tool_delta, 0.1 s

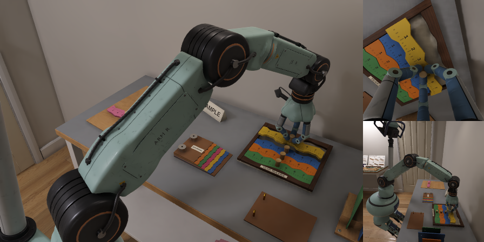R 337 617 738, 3 100 6, 100 -3 -5, 8, tips 0 -12 145, 9 6 145, -12 7 146. Base. Camera 665, -1 60 80, 100 2 0

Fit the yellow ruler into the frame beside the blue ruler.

R499500503502500499492t499513493i487494493m517487488
